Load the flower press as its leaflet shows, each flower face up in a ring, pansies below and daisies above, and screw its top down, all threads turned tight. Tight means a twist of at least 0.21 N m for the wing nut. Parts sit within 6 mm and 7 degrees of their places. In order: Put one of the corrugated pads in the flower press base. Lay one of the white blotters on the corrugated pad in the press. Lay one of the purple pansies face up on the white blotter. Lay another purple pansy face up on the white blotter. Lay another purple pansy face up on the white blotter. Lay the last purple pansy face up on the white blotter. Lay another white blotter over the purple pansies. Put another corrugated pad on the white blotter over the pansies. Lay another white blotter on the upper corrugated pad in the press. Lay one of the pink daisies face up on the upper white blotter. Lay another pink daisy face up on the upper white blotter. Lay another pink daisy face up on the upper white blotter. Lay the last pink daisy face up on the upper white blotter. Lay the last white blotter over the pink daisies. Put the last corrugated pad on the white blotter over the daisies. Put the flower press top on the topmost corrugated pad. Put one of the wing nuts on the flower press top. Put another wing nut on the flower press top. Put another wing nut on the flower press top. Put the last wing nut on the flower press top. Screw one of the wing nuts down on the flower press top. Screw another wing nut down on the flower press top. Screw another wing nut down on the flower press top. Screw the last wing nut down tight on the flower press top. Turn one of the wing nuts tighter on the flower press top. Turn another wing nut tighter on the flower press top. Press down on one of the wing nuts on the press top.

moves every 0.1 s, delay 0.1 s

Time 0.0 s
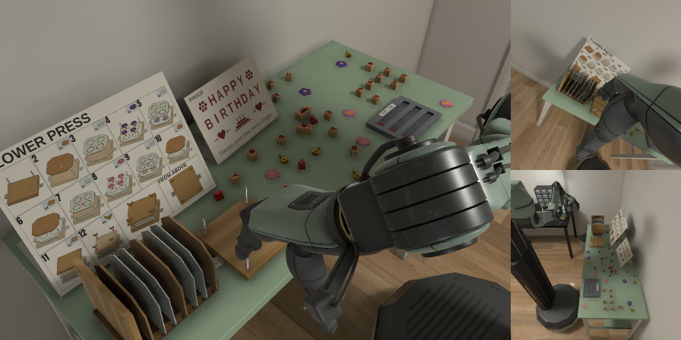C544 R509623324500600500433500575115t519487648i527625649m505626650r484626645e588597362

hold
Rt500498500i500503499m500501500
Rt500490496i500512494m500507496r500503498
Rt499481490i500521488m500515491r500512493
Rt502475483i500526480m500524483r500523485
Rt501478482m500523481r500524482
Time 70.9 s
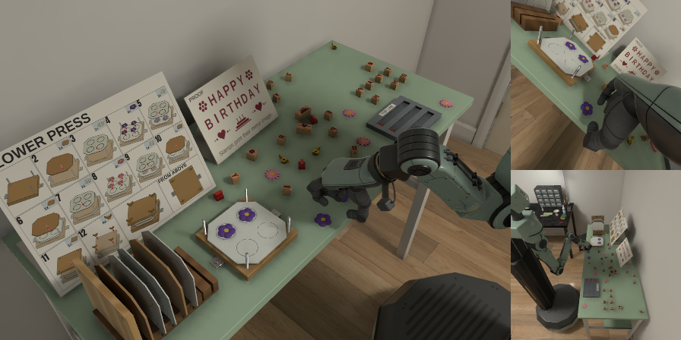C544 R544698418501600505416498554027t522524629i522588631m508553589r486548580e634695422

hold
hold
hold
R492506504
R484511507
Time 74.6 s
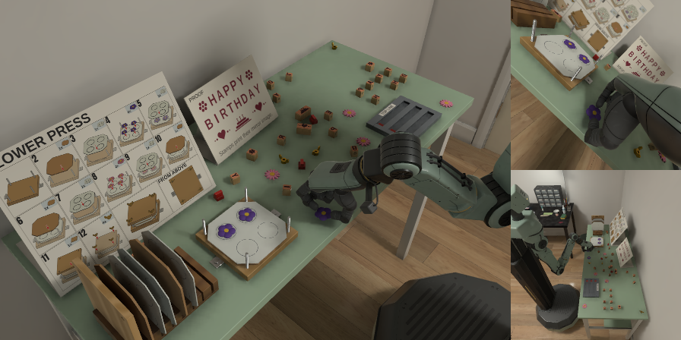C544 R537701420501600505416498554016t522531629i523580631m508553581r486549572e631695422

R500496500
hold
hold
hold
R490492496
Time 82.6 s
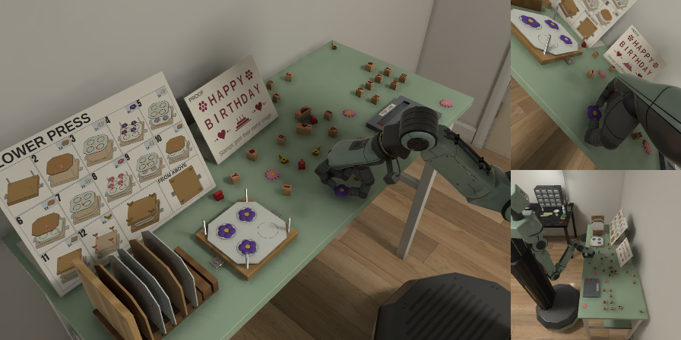C544 R550701438501600505413498549017t522531629i523581630m508553582r486549573e646697427

R500492500
R500496500
hold
hold
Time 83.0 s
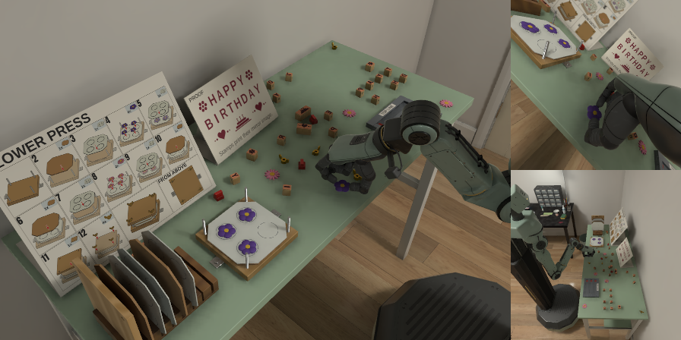C544 R550699438501600505413498549016t522531629i523581630m508553581r486549572e645697427

R493497496500495500500
R485493491500489500500
R479492488500485500500
R476492486500483500500
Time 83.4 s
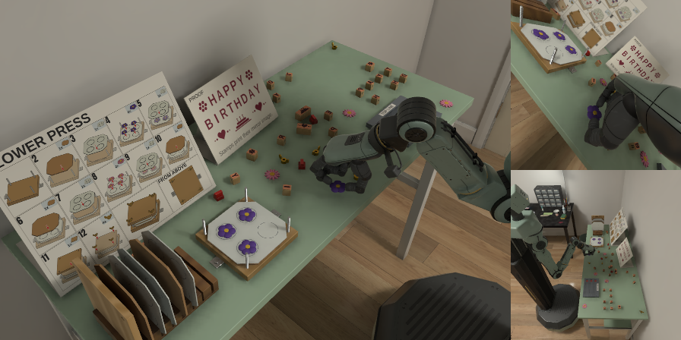C544 R544697435500600505407498536016t522531629i523581630m508553581r486549572e639696427

R475494484500483500500
R475496484500482500500
R475498485499482500500
R475498485499482500500
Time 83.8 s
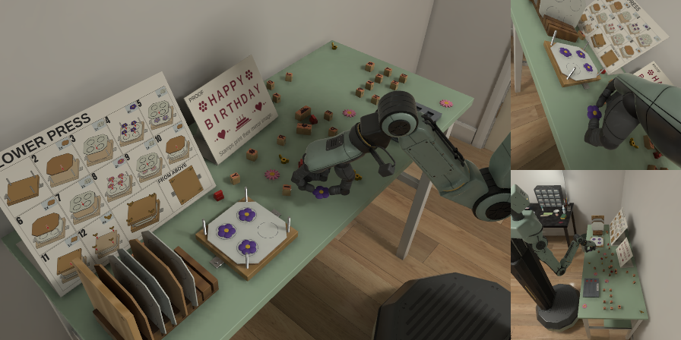C544 R533695428500600505400499510016t522531629i523581630m508553581r486549572e628694427

R475499484499482501500
R475499484499482501500
R476499484499482501500
R476499484499482501500
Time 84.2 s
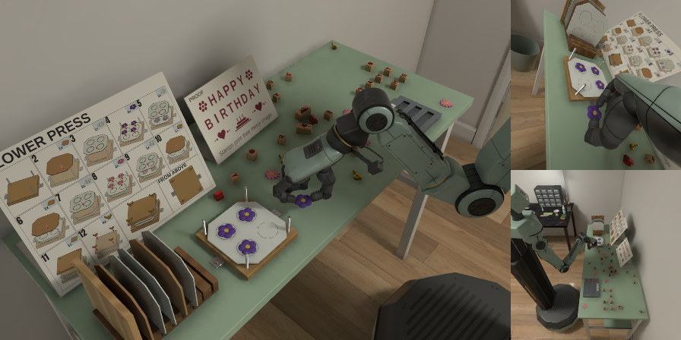C544 R524694422498600505401499485016t522531629i523581630m508553581r486549572e621692427

R476500485500482500500
R476500485500482500500
R476500484499482501500
R478499484499482501500
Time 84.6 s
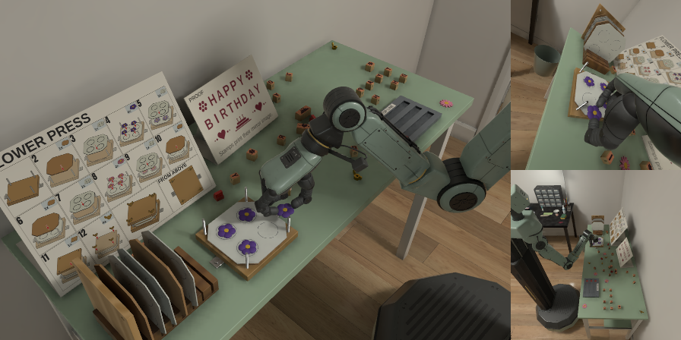C544 R512694414497600504410499455016t522531629i523581630m508553581r486549572e608687428

R481499485499482501500
R485501486499484501500
R492508491499488501500
R498514496499493500500
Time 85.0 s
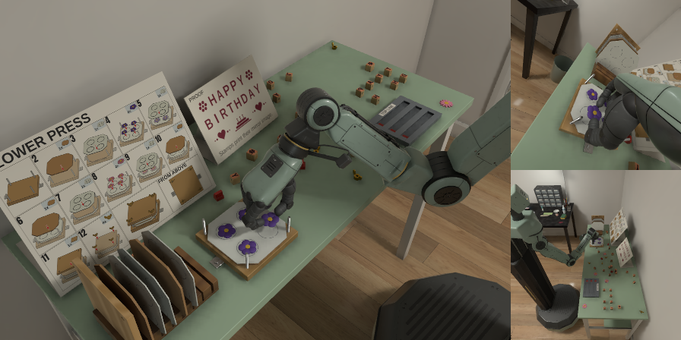C544 R505696408496600503424499436016t522531629i523581630m508553581r486549572e601684428

R500516499500497500500
R500514500
R501509500
hold
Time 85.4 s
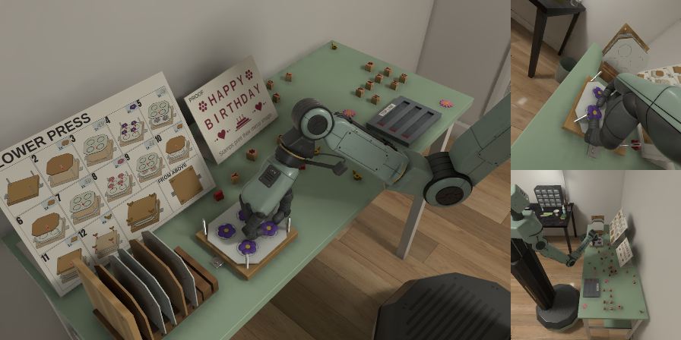C544 R505701408496600503425499433016t522531629i523581630m508553581r486549572e602684428

hold
Rt500501500
Rt500501500i500499500
Rt500499500i500501500
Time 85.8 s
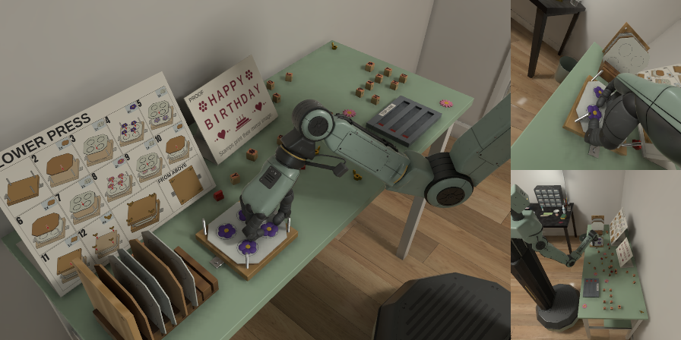C544 R505701408496600503425499434016t522531629i523581630m508553581r486549572e603685428

hold
Rt500498500i500502500
Rt500497500i499503500m500500502r500500502
Rt500494500i499506500m500500505r500499505
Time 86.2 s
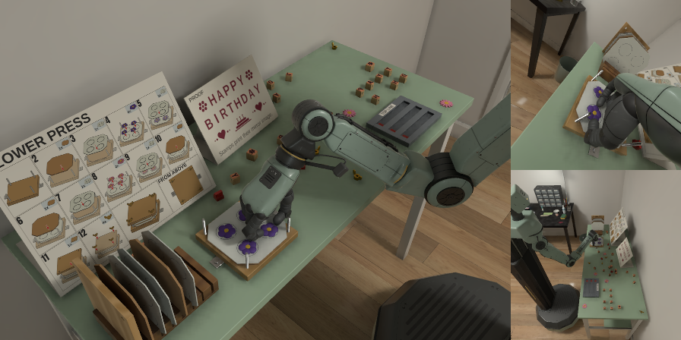C544 R505701408496600503425499434019t522530629i523582630m508553581r486549572e603685428

Rm500500506r500499506
Rt500497500m500500505
Rm500500504r500500503
R500498500
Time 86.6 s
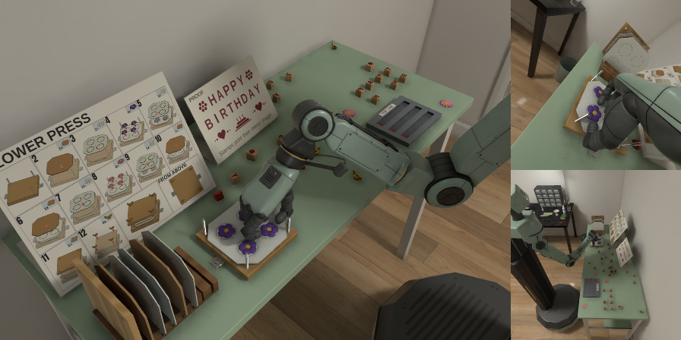C544 R505701408496600503425499434027t522524629i522588630m508552588r487548578e603685428

R500492500
R500484500
R500474500
R500469500
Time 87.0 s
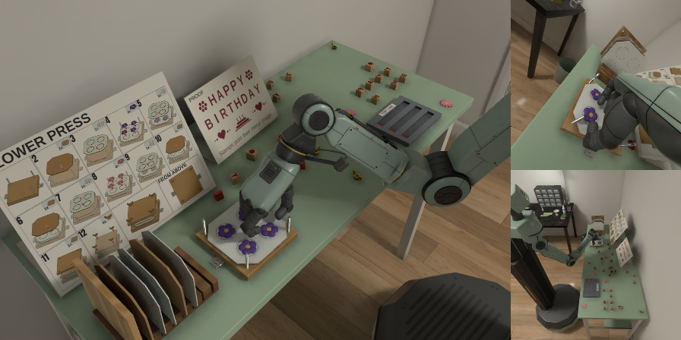C544 R505696408495600503425499434027t522524629i522588630m508552589r486548580e601684428

R500469500
R500474500
R500485500
R500495500
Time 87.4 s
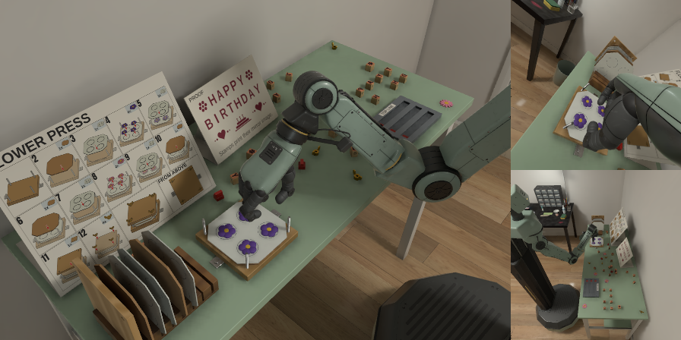C544 R505684408495600503425498434027t522524629i522588630m508552589r486548580e595680428

hold
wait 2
Rt500499501i500503501m500500501
Rt500488511i499519505m499503512r500500507
Rt500467516i501542505m497531538r498511531
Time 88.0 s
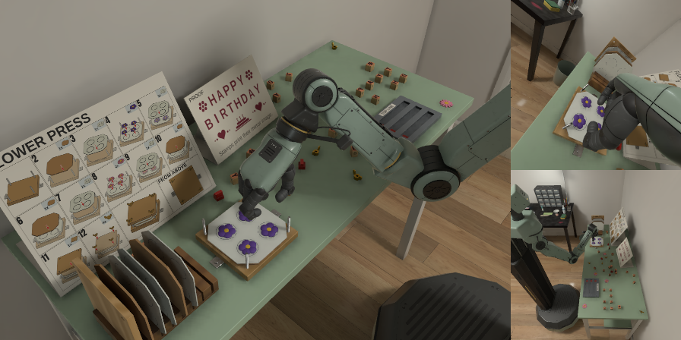C544 R505684408496600503425499434028t522524629i522589631m508552590r487548580e594680428

Rt499448507i503551500m497571542r496554554
Rt497446489i506541494m498593525r494598539
Rt497462482i505526491r496594512
Rt498482487i503515493r502559489
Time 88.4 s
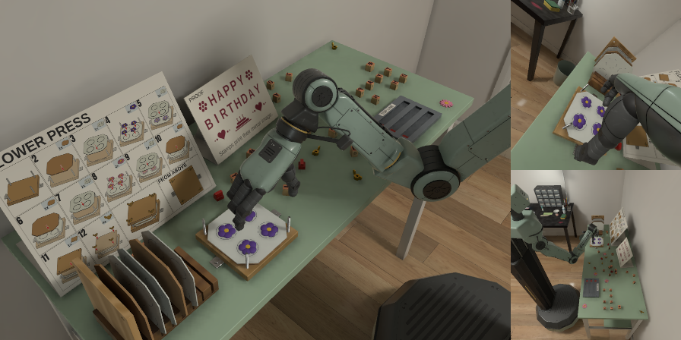C544 R505684408496600503425499434115t521475640i524640633m505615636r482595635e594680428

Rt501491492m500515494
Rt501497496i500504498r503507495
Ri500501499
hold
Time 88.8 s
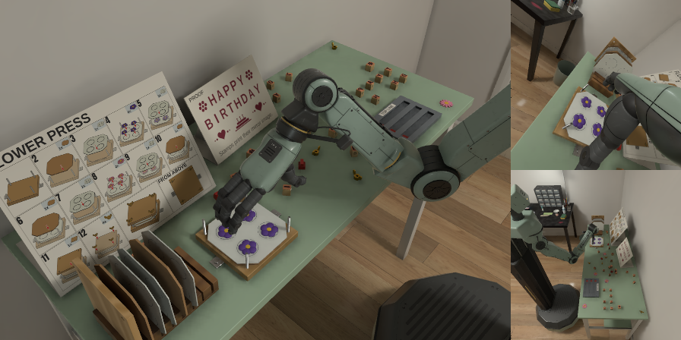C544 R505684408496600503425499434115t520457627i527655627m505655628r484655623e594680428

R501498494500499500500t500504502i500495504m500496504r500497504
R503493484500498501500t500506504i500495505m500494505r500495505
R506488472500496501500i500495505m500494505
R507483461499495500500t500502503i500501500m500499500r500496504
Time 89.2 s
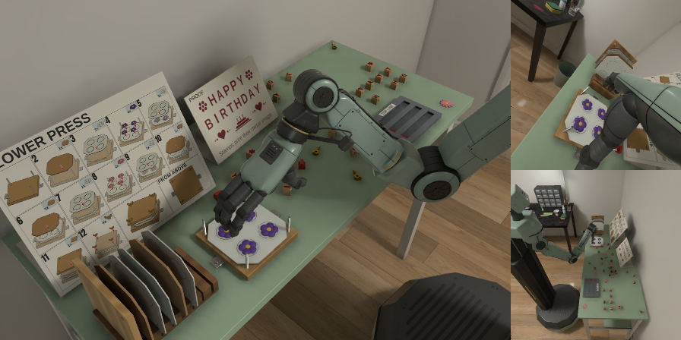C544 R506682404495600503426498432115t520459628i527652629m505653630r484653625e594680427

R508480454499494499500t500502501i500499500m500499500
R508479452500493499500t500500499i500498501m500499501r500500501
R507478452499493499500t500501500i500499501m500501500r500499501
R507477453499493499500t500502502i500498501m501500500
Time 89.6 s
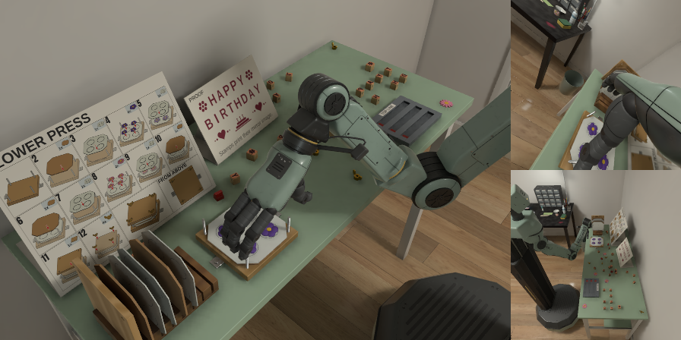C544 R509674385495600502433498426115t520462630i527650631m505650632r484650629e590676419

R508477453499492499500
R508478452499492499500t500500501i500499501m500499501
R508478452499493499500t500501501i500501500m499500500
R508477453499493499500t500502501i500500501
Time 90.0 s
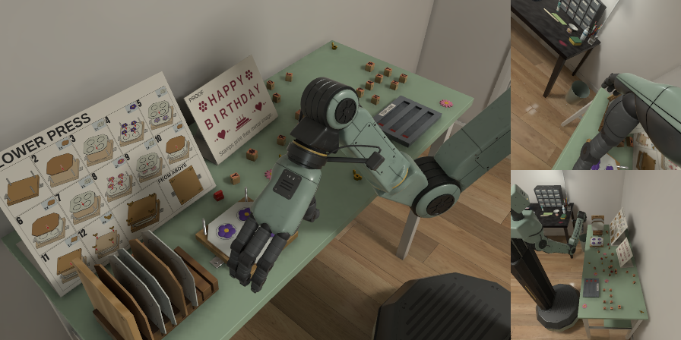C544 R513663362497600501443499418115t520463632i527648632m505650632r484649629e583668405

R508477453499493499500t499500500i500501500
R508477453498493499500t500499501i500499501m500499502
R509478453498493500500t500499500
R509478453499493500500t500499500
